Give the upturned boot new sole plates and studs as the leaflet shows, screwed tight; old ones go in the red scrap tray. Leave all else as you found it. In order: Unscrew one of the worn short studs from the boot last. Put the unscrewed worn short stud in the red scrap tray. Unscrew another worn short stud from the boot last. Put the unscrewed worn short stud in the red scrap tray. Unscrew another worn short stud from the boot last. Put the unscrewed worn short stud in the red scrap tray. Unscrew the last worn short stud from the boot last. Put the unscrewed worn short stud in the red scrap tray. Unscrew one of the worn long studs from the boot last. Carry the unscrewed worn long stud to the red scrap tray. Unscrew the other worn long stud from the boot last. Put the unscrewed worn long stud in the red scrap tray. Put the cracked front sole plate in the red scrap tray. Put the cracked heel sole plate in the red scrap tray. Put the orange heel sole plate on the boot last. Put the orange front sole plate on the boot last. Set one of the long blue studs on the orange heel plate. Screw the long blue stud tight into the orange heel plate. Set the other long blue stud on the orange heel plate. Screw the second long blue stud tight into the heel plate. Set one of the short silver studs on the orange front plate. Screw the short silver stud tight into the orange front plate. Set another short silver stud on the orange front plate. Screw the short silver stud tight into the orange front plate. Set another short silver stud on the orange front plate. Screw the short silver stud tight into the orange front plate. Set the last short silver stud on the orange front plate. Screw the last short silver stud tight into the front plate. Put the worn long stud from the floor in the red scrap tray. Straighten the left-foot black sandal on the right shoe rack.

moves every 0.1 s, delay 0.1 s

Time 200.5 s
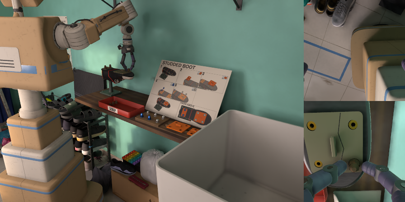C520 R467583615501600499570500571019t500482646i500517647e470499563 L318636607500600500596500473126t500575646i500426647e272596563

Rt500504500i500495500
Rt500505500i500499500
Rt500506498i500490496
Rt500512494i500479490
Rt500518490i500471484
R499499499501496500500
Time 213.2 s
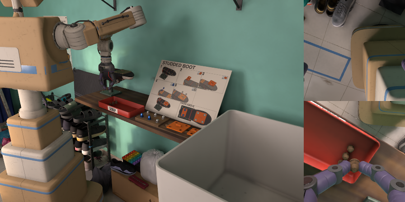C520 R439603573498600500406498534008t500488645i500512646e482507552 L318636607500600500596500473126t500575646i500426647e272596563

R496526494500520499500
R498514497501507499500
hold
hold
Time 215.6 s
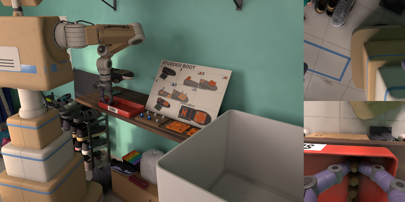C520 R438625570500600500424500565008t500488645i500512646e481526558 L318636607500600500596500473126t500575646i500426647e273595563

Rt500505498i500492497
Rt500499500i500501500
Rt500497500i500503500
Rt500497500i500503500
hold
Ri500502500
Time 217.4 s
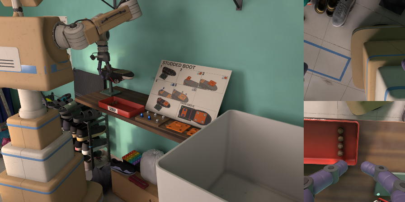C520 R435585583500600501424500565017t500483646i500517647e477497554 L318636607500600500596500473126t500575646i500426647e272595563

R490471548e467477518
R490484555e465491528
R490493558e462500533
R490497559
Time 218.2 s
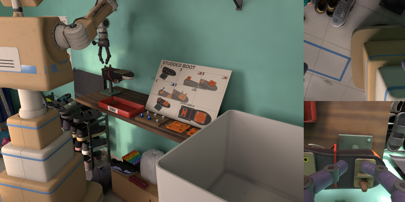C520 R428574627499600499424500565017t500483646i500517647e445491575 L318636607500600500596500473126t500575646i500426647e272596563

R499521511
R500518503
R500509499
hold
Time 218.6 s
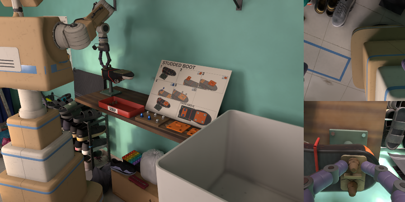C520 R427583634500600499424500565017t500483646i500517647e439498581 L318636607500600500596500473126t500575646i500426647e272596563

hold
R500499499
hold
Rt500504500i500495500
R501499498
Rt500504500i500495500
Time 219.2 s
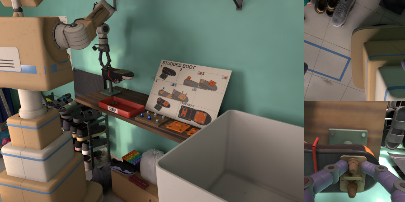C520 R427583634500600500424500565016t500483646i500516647e439498581 L318636607500600500596500473126t500575646i500426647e272596563

Rt500499500i500495500
Rt500507497i500488495
Rt500516493i500477488
Rt500523488i500469481
Rt500522489i500470482
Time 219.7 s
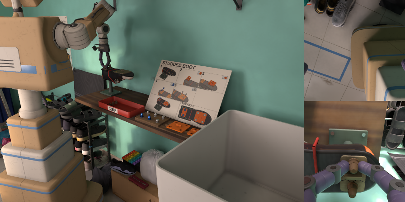C520 R427583634500600500424500565009t500486646i500512647e439498581 L318636607500600500596500473126t500575646i500426647e272596563

Ri500470482
hold
R500498498500492500500
R500498498500476500500
R500498498500464500500e497500501
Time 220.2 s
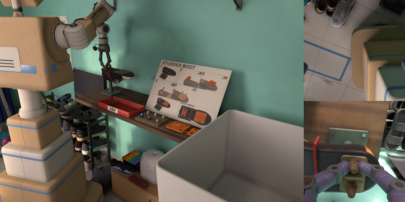C520 R427583634500600500419500558008t500487645i500511646e439498581 L318636607500600500596500473126t500575646i500426647e272596563

R500499498500460500500
R501499498501468500500e500502501
R501498498501484500500
R501498498500496500500
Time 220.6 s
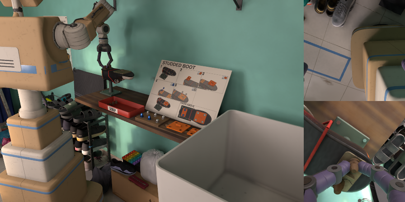C520 R427583634500600500401500513007t500487645i500511646e439498580 L318636607500600500596500473126t500575646i500426647e272596563

hold
hold
Rt500511496i500483493
R500499499500501500500t500501500i500499500
R500498499500504500500t500498500i500502500
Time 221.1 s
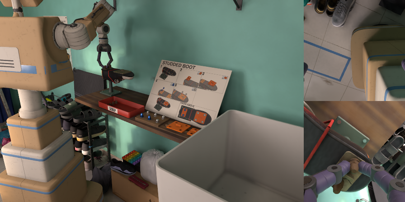C520 R427583634500600500401500512008t500487645i500511646e440498580 L317636607500600500596500473126t500575646i500426647e272596563

R500498498500510500500t500498500i500502500
R500497498500527500500
R500496499500545500500
R500495499500553499500e497506503
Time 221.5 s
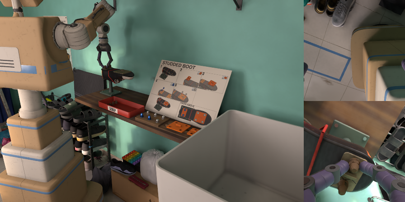C520 R427582634500600500408500540014t500484646i500514647e440499581 L318636607500600500596500473126t500575646i500426647e272596563

R500495498500554499500t500500499i500500499e496501501
R500496498500554500500e497500501
R500499498500555500500i500502500e498502501
R500500498500555500500t500499501e498502501
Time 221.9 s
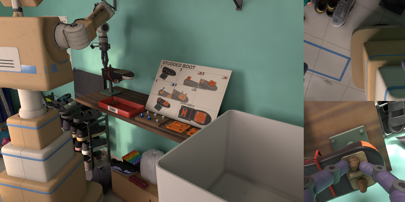C520 R427581634500600500465500594013t500484645i500514646e439500581 L318636607500600500596500473126t500575646i500426647e272596563

R500500498500554500500
R500498498500554500500e499504501
R500499498500551500500
R500499498500532500500
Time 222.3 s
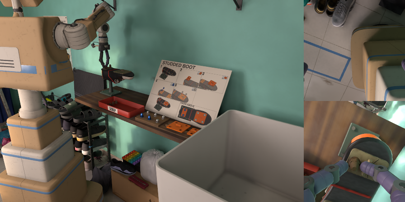C520 R427581634500600500543500590016t500483646i500516647e439501582 L318636607500600500596500473126t500575646i500426647e272596563

R500499498500512500500
hold
hold
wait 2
R501499498
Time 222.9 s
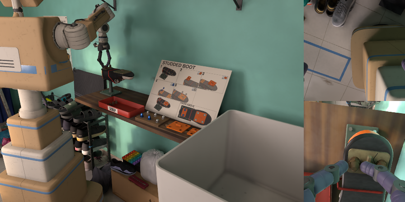C520 R427581634500600499559500580016t500483646i500516647e439502582 L318636607500600500596500473126t500575646i500426647e272596563

R501499497
hold
hold
hold
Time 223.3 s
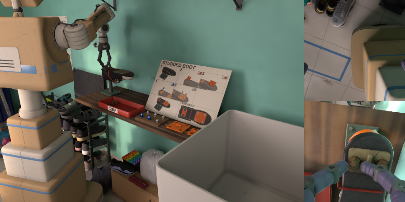C520 R427581633500600499559500580016t500483646i500516647e440502582 L318636607500600500596500473126t500575646i500426647e272596563

Rt500505500i500495500
R500499498500499500500
Rt500505500i500495500
R500499498501499500500i500500499
R500499498501497500500t500506497i500491496
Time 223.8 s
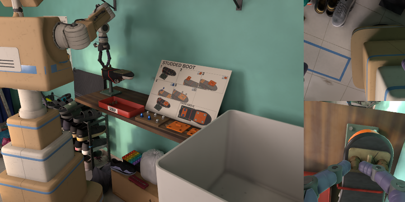C520 R427581633500600499559500581010t500487646i500513647e440502582 L318636607500600500596500473126t500575646i500426647e272596563

R500499499500492500500t500511495i500482492
R500499499500473500500t500515492i500475488
R500498499500454500500e496491498
R500499498500444500500t500515493i500478489
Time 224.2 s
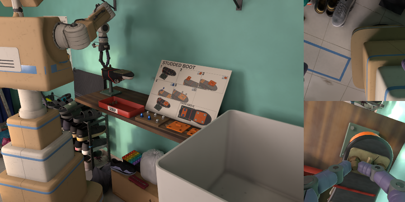C520 R427581634500600500535500594006t500489645i500511646e440501582 L318636607500600500596500473126t500575646i500426647e272596563

R499499498500442500500
R499498498500442500500
R499499498500443500500e497498500
R499499498500443500500e498502501
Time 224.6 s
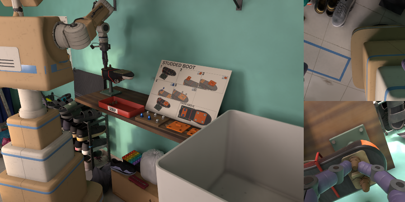C520 R427581634501600500452500588006t500489645i500511646e439496580 L318636607500600500596500473126t500575646i500426647e272595563

R499498497500443500500e499502501
R499499497500444500500e499502501
R500499497500443500500e498502502
R500498497499443500500e496502502
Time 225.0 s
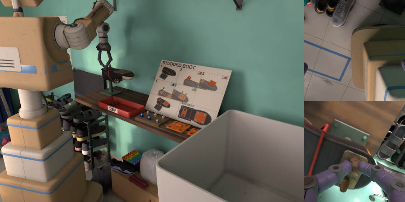C520 R427581634500600501406500533006t500489645i500511646e439496580 L318636607500600500596500473126t500575646i500426647e272596563

R500499497499443500500e496502502
R500499497500443500500e498502501
R500499497500442500500e499503501
R501499497500443500500e498503502
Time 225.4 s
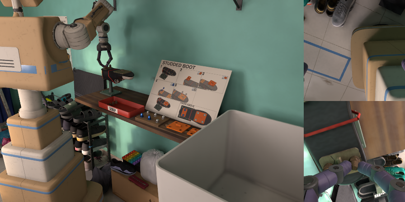C520 R427581634499600500418500442006t500489645i500511646e439496580 L317636607500600500596500473126t500575646i500426647e272596563

R501499497500444500500e499504502
R501499497500443500500
R501499497500442500500e498502501
R502499497501443499500e499503502
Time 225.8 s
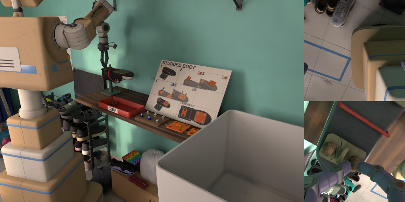C520 R427581634499600500479500402006t500489645i500511646e439496580 L317636607500600500596500473126t500575646i500426647e272596563

R502499498501443500500
R502499498500444500500e497502502
R502499498500444500500e497504503
R501499498500443500500e498504502
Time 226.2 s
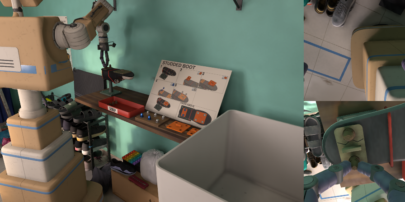C520 R427581634499600500567500426006t500489646i500511646e439496580 L317636607500600500596500473126t500575646i500426647e272596563

R501499499501443500500e498501501
R501499499501443500500e497500501
R501499499500446500500
R501499499500466500500
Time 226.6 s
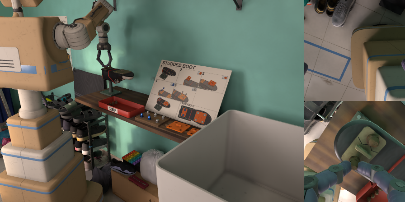C520 R427581633500600500600500500006t500489646i500511646e439496580 L318636607500600500596500473126t500575646i500426647e272596563

R500499499500487500500
Rt500513494i500482492
Rt500515493i500480490
Rt500512495i500483493
Rt500504499i500494498
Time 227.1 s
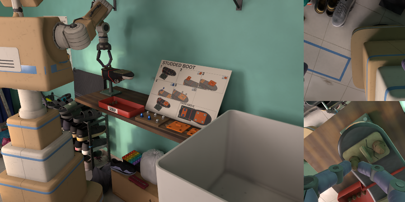C520 R427581633500600499598500520006t500489646i500511646e438495580 L318636607500600500596500473126t500575646i500426647e272596563

R500499499501501500500t500499500i500501500
R500499499501504500500t500497500i500503500
R500499499500510500500t500497500i500503500
R500499499500528500500
R500498498500547500500
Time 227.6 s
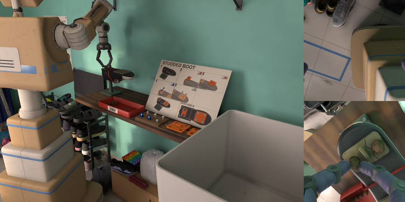C520 R427581634500600500599500514012t500486646i500514646e438495580 L318636607500600500596500473126t500575646i500426647e272596563

R501498498500556500500t500499500i500501500
R500499498500558500500t500499500i500501500
R500500498500556500500t500499500i500501500e499508504
R500499498499558500500t500499500i500501500e497503502
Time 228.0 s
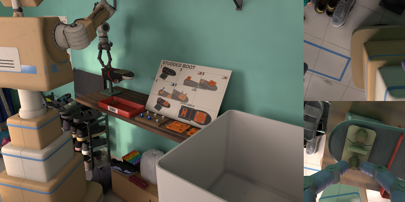C520 R427581634500600500582500443015t500484646i500515646e440499581 L318636607500600500596500473126t500575646i500426647e272596563

R500498498500558500500e498501501
R500499498500556500500e498501501
R500499498500557500500e498501501
R500499498500557500500
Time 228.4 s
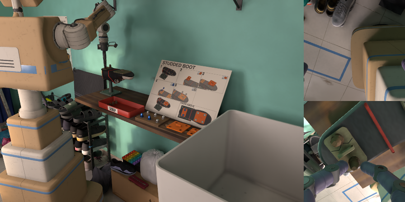C520 R427581634499600500511500401016t500483646i500516647e440499581 L318636607500600500596500473126t500575646i500426647e272596563

R500499498500558500500e499502501
R500499498500557500500e496499501
R500499498500557500500t500499500e496499501
R500499498500558500500e497500501
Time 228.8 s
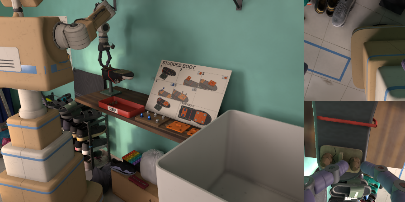C520 R427581634500600500434500425016t500484646i500516647e440499581 L318636607500600500596500473126t500575646i500426647e272596563

R500499498500557500500
R500499498500557500500e497503502
R500500498500557501500e497500501
R500499498500558500500e496499501
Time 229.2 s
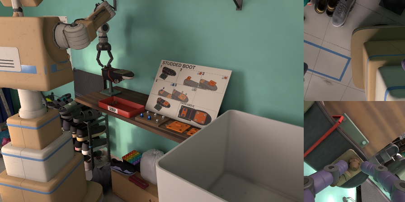C520 R427581634500600500400500500017t500483646i500516647e440500581 L318636607500600500596500473126t500575646i500426647e272596563

R500499498500558500500
R500499499500557500500e497503502
R501499499500557500500e498500500
R500498498500557500500e498500500
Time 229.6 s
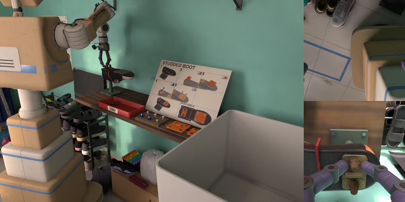C520 R427581634500600500434500575017t500483646i500516647e440500581 L318636607500600500596500473126t500575646i500426647e272595563

R500499498500557500500e499501500
R500499498500558500500
R500499499501557500500e499504502
R500499498500553500500
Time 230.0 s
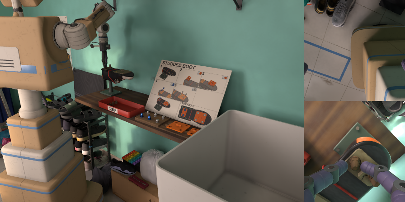C520 R427581634500600500512500599017t500483646i500516647e439500582 L318636607500600500596500473126t500575646i500426647e272595563

R500499498500534500500
R500499498
hold
hold
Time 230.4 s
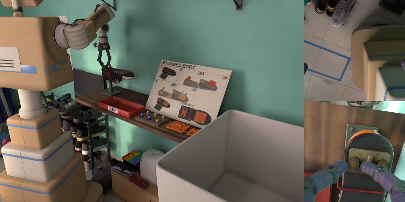C520 R427581634500600499559500581017t500483646i500516647e440502582 L318636607500600500596500473126t500575646i500426647e272596563

Rt500505500i500495500
hold
Rt500505500i500495500
R500499498500499500500t500505500i500499500
